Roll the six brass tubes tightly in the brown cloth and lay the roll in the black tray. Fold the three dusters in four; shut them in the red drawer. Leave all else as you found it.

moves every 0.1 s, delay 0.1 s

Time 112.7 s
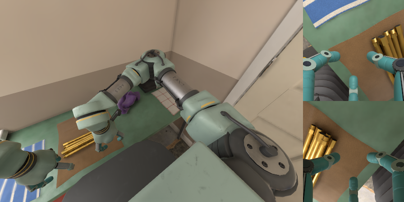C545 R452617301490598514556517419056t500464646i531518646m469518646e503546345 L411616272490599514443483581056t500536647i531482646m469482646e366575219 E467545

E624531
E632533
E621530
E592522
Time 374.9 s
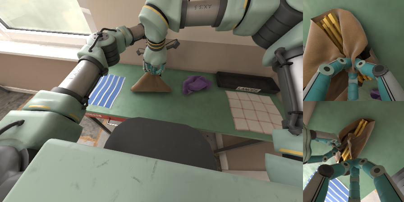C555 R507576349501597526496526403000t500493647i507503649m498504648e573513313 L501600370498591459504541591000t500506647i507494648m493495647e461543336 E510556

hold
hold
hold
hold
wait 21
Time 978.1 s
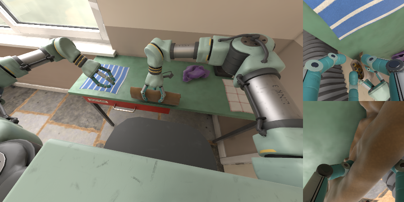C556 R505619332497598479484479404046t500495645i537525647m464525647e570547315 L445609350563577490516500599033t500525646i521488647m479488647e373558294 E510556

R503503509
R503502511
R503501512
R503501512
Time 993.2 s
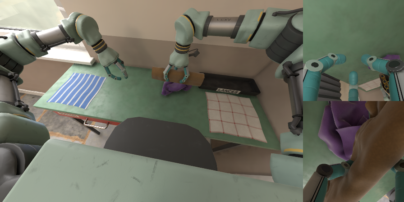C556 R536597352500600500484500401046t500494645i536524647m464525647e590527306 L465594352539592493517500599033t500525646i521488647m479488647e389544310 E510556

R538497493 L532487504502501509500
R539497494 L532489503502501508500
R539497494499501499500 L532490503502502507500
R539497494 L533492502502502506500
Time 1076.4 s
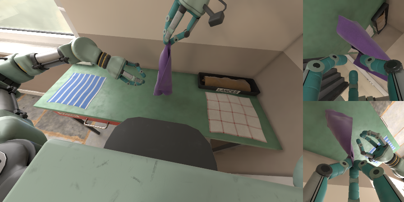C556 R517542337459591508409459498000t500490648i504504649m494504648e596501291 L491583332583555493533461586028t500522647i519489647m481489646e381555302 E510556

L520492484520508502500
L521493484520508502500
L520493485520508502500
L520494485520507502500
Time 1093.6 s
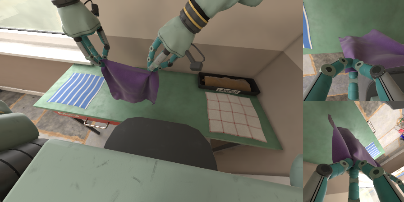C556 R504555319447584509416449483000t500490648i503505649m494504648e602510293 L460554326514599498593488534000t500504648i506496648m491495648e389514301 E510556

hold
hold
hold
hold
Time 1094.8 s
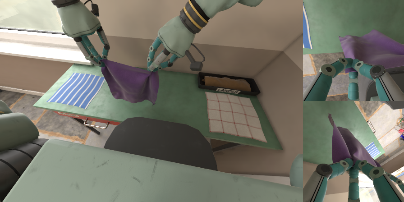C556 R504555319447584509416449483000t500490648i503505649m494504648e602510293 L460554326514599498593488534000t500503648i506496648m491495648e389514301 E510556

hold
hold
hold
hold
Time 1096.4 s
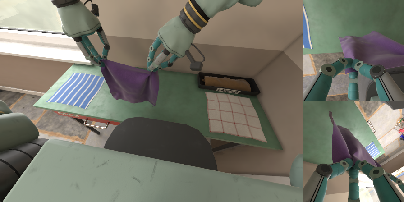C556 R504555319447584509416449483000t500490648i503505649m494504648e602510293 L460554326514599498593488534000t500503648i506496648m491495648e389514301 E510556

hold
hold
hold
hold
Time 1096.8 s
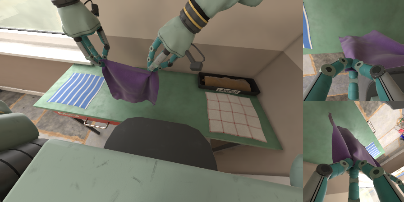C556 R501553325447584509416449483000t500490648i503505649m494504648e599508299 L457552332514599498593488534000t500503647i506496648m491495648e386512306 E510556

hold
hold
hold
hold
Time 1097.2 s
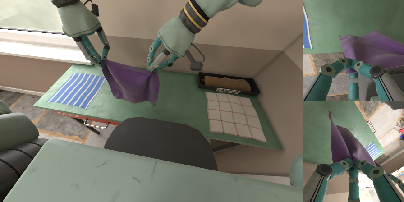C556 R504555319447584509416449483000t500490648i503505649m494504648e602510293 L460554326514599498593488534000t500502647i506495648m491496648e389514301 E510556

hold
hold
hold
hold
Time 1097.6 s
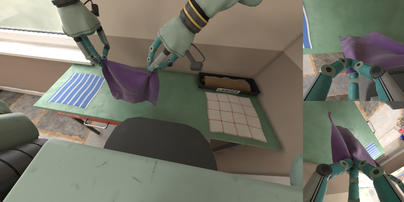C556 R504555319447584509416449483000t500490648i503505649m494504648e602510293 L460554326514599498593488534000t500502647i506495648m491496648e389514301 E510556

hold
hold
hold
hold
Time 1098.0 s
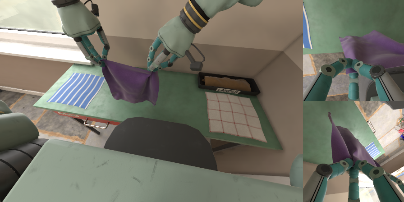C556 R504555319447584509416449483000t500490648i503505649m494504648e602510293 L460554326514599498593488534000t500502647i506495648m491496648e389514301 E510556

hold
hold
hold
hold
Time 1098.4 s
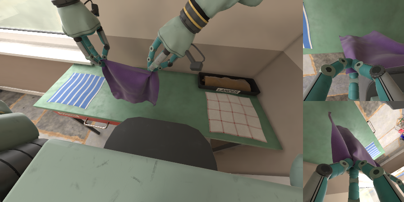C556 R504555319447584509416449483000t500490648i503505649m494504648e602510293 L460554326514599498593488534000t500502647i506495648m491496648e389514301 E510556

hold
hold
hold
hold
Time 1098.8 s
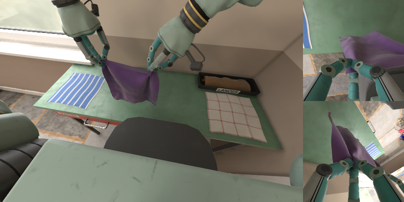C556 R504555319447584509416449483000t500490648i503505649m494504648e602510293 L459554326514599498593488534000t500502647i506495648m491496648e389514301 E510556

hold
hold
hold
hold
hold
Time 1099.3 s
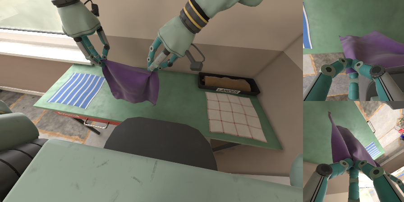C556 R504555319447584509416449483000t500490648i503505649m494504648e602510293 L459554326514599498593488534000t500502647i506495648m491496648e389514301 E510556

hold
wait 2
R500500493 L499501493
R499503486 L498503487
R498506477 L496506478e491503492
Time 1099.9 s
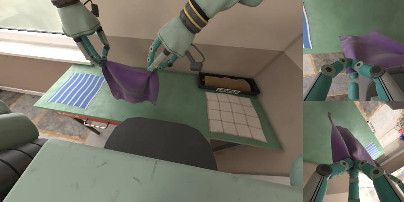C556 R504555318447584509416449483000t500490648i503505649m494504648e602510293 L459555326514599498593488534000t500502647i506495648m491496648e389514301 E510556

R497509471 L496508472
R497511473 L496511473
R498514479 L497513479
R500516491 L499516491
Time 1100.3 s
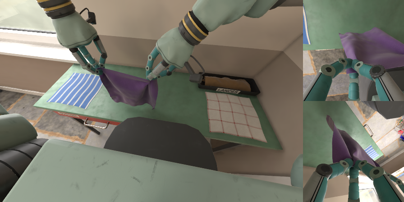C556 R500556316447584509416449483000t500490648i503505649m494504648e600507298 L455555324514599498593488534000t500502647i506495648m491496648e383513303 E510556

R502519501 L501518502
R504520513 L503520513
R505522521 L504522521
R506523527e501517508 L505523526
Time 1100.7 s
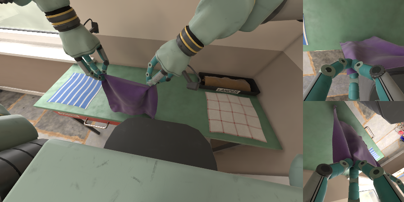C556 R500562317447584509416449483000t500490648i503505649m494504648e600510300 L455562325514599498593488534000t500502647i505495648m491496648e382516304 E510556

R506523529 L506523529
R507524529 L506523529
R507524529 L506523530
R507524530 L506524530
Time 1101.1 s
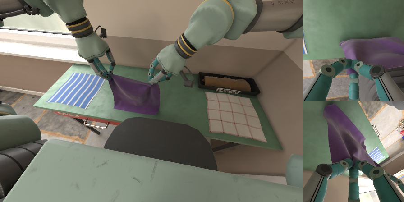C556 R504572321447584509416449483000t500490648i503505649m494504648e603517296 L460572328514599497593488534000t500502647i505495648m491496648e387522303 E510556

R506524530 L506524530
R506524530 L506524530
R506524530 L506524530
R506524530 L506524530
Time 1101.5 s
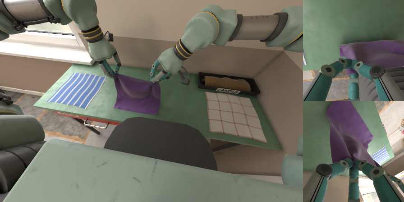C556 R506580330447584509416449483000t500490648i503505649m494504648e603524299 L461580338514599497593488534000t500502647i505495648m491496648e390525307 E510556

R506524530 L506524529
R507524529 L506524530
R507524529 L506524529
R507525529 L506524529
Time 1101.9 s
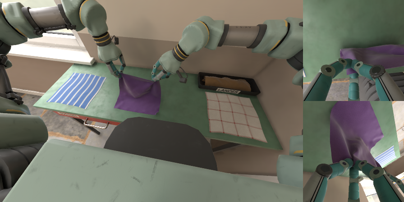C556 R508588340447584509416449483000t500490648i503505649m494504648e601530301 L463588348514599497593488534000t500502647i505495648m491496648e394529312 E510556

R506525529 L506524529
R506525529 L506524529
R506525529 L505525529
R506524529 L505525529
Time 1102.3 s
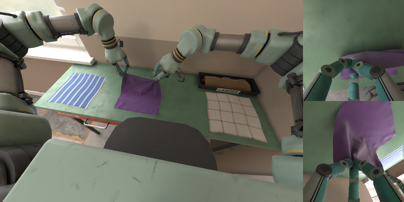C556 R509596350447584509416449483000t500490648i503505649m494504648e599537304 L465596357514599497593488534000t500502647i505495648m491496648e399533317 E510556

R506525529 L505525529
R506524529 L506524530
R507524529 L506524530
R506524529 L506524530
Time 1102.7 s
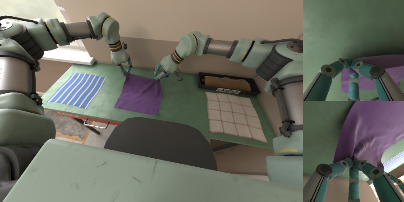C556 R511604359447584509416449483000t500490648i503505649m494504648e595543307 L466604367514599497593488534000t500502647i505495648m491496648e405537321 E510556

R507523529 L506523529
R505520525 L505519525
R505515519 L504515519
R503509511 L503509511
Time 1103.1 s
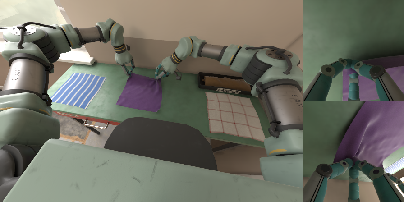C556 R513612368447584509416448483000t500490648i503505649m494504648e590550309 L468611376514599497593488534000t500502647i505495648m491496648e412542325 E510556

R502504505
hold
hold
L500498499
hold
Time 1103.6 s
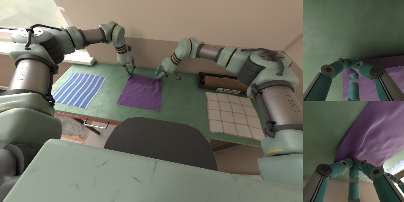C556 R513614371447584509416449483000t500490648i503505649m494504648e587552310 L468613378514599498593488534000t500502647i505495648m491496648e415543326 E510556

R500496497 L500495498
R500491494500501500500 L499491494
R499483489499502500500 L498483489
R497474484498503500500 L496475484
R496469480498504501500 L495469481
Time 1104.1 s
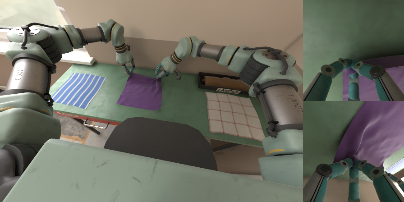C556 R513611369447584509416448485000t500490648i503505649m494504648e588551309 L468611377514599498593488534000t500502647i505495648m491496648e413542326 E510556

R495467478498504501500 L494467478e487478491
R495469475498504501500 L493468476e485479489
R494471473498504500500 L493471473501500500500e482481487
R494475469499504500500 L492475470e479489486
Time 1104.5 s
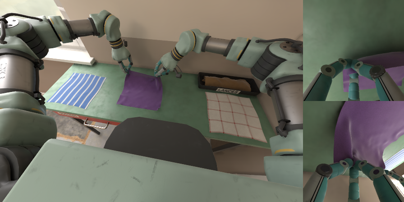C556 R511602363447584510415448490000t500490648i503505649m494504648e592544308 L466601370514599498593488534000t500502647i505495648m491496648e408536323 E510556

R493478467499504500500 L492478467502500500500e477491484
R492483465500504500500 L491483465502500500500
R492489464500504500500 L492488464503500499500
R492496464 L491496464
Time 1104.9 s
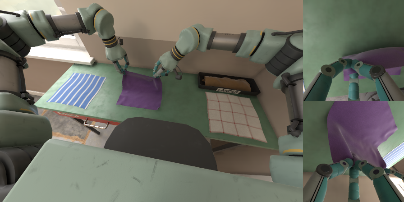C556 R508596353447584512415448494000t500490648i503505649m494504648e596538305 L463595361514599501593487534000t500502647i505495648m491496648e401532317 E510556

R493504464501503500500 L492503465503500499500
R493511465501503500500e507496496 L492510465503500500500
R493515465501503500500 L492515465503500500500
R494518466501503500500 L493518466503500499500
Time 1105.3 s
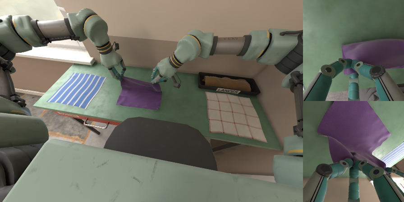C556 R506597342448584515415448497000t500490648i503505649m494504648e599535304 L461596350515599504593485533000t500502647i505495648m491496648e393533312 E510556

R494521467501503500500 L493521467503500499500
R494524468 L494523469503500499500
R494526470501502501500e500520503 L494526471503500500500
R495525473e501530503 L495525475
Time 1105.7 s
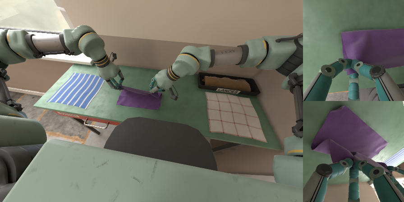C556 R504604333449584517415448499000t500490648i503505649m494504648e600536304 L458603340516598507593483533000t500502647i505495648m491496648e386538307 E510556

R496522478501502500500e505538502 L496521479502500500500
R498515485501501500500e504538501 L497515485e496508496
R499508491501501500500
hold
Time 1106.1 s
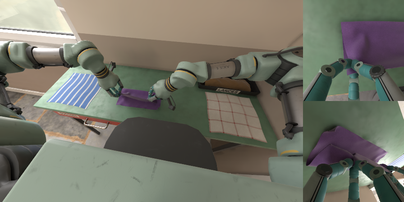C556 R502611326449584519415448500000t500490648i503505649m494504648e600546304 L457610334516598509593482533000t500502647i505494648m491496648e383542304 E510556

hold
hold
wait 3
L500497499
hold
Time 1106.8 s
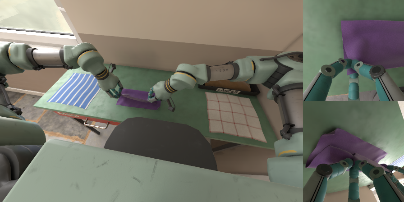C556 R502612326449584519415448500000t500490648i503505649m494504648e601549304 L457611334516598509593482533000t500502647i505494648m491496648e383542304 E510556

hold
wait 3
R501501498501499500500 L500501498
R500503498501497500500e502510499 L500504497
R500507496502494499500e502516499 L500509496499501500500
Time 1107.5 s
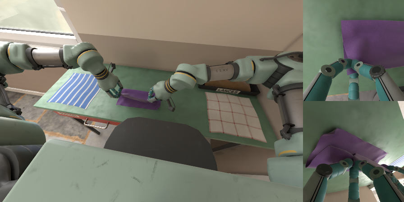C556 R502612326449583520415448499000t500490648i503505649m494504648e601549304 L457611334516598509593482533000t500502647i505494648m491496648e382542304 E510556

R500509496503492499500e501518499 L500512495
R500512495504491498500e499516500 L499515494498500500500
R500512495504491498500e501516499 L499515494498500500500
R500510495504492498500e501515499 L499513494
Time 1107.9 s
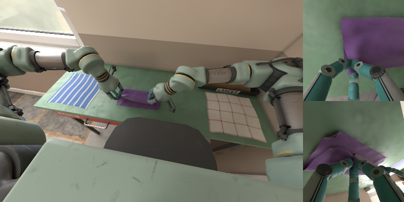C556 R502615325448584518415449492000t500490648i503505649m494504648e601554304 L457615333516598508593482532000t500502647i505494648m491496648e382544304 E510556

R500507495503493499500e499513499 L499509495499500500500
Re500509499 L500506496499500501500
L500502498
R501500499
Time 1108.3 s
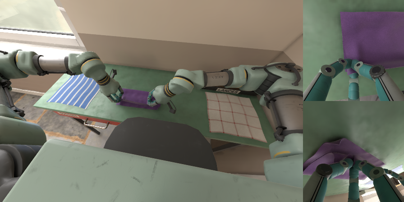C556 R502618324448584517415450483000t500490648i503505649m494504648e601558304 L456618331516599507593483533000t500502647i505494648m491496648e382546304 E510556

L500499499500500500500
hold
hold
hold
hold
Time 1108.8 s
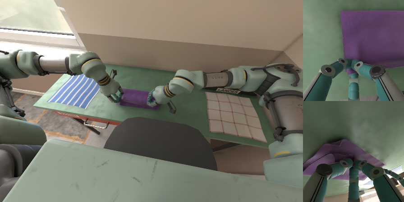C556 R502618324448584517415450483000t500490648i503505649m494504648e601558304 L456619331515599506593484533000t500502647i505494648m491496648e382546304 E510556

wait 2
Rt500533476i463476460m536478463
Rt500528481i469479468m531481470 Lt500476481i468521469m534518470
Rt500511491i488490486m513492487 Lt500495493i487510487m516508487
Rt500494498i509502496m493503497 Lt500514499i507498497m496497497
Rt500489499i514505498m488505499 Lt500516500i512494499m491493499
Rt500488501i516506500m487506501 Lt500519502i514493501m491491500
Rt500492501i511505502 L501498499t500511501i509495502m492494501
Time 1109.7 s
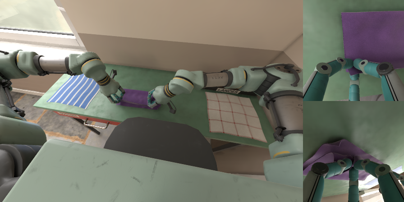C556 R502618324448584517415450483008t500486646i509506645m490506645e601558304 L456619331515599506593484533007t500512645i509494645m489495645e382546304 E510556

Rt500498500i504502501m497502501 Lt500503501m497498501
Rt500501500 Lt500499500
Rt500502499i498499499m503499499 Lt500498500
Rt500507498i492496497m508495497
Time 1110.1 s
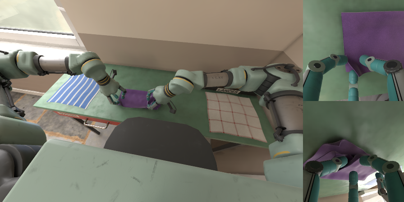C556 R502618324448584517415450483026t500479646i519510646m482510647e601558304 L456619331515599506593484533026t500521647i518489647m481489647e382545304 E510556

Rt500510496i488493494m513493494
Rt500508497i491495496m509494495
Rt500503499i496498499m504498498
Rt500499502i502501502m498501502
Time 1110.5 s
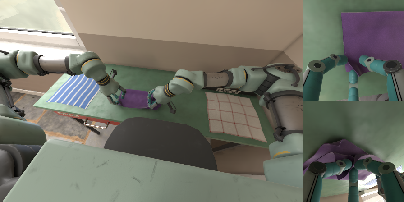C556 R502618324448584517415450483004t500488643i508505642m493504642e601558304 L456619331515599506593484533026t500521647i518489647m482489647e382545304 E510556

Rt500497502i504502503m496502503
Rm496502503
Rt500499501
Rt500499501i502501501m498501501
Ri502501501m498501501
hold
R501497499i501501501 L500498498
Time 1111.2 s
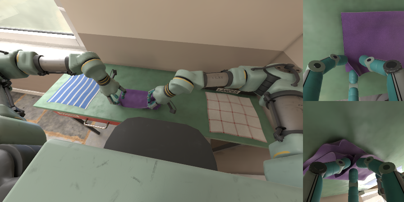C556 R502618324448584517415450483014t500485646i513507645m487507646e601558304 L456619331515599506593484533026t500521647i518489647m482489647e382545304 E510556

R502492498 L498495495
R504487498 L496490493
R507481499500499498500 L493482494
R509478501499498496500 L492476498
R509478504499497493500 L492470504
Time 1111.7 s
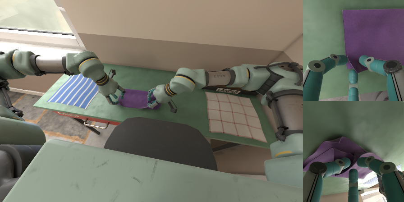C556 R502615324448584516415451483015t500485646i514508646m487507646e602556303 L455617330515599506593483533026t500521647i518489647m482490647e381545302 E510556

R509481506498497491500t500495501i504502501m495503501 L492468509
R509484507498496490500 L492466513
R509485507497495489500 L492467515499500500500
R509486508497495489500t500498500i502501500 L493467517498500500500
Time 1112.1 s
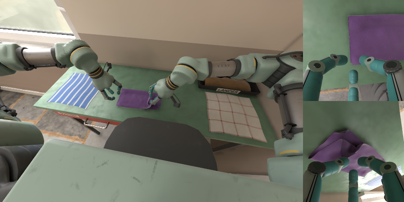C556 R503607331455588513412458480021t500481647i516509647m484509646e598545311 L449605338515599506593483533026t500521647i518489647m482490647e377539305 E510556

R509486508497495488500 L494469518496500499500
R508486508497495488500 L494470521495500499500
R508487508497495488500 L495471522494500499500
R507488507498496490500 L496476519494500499500
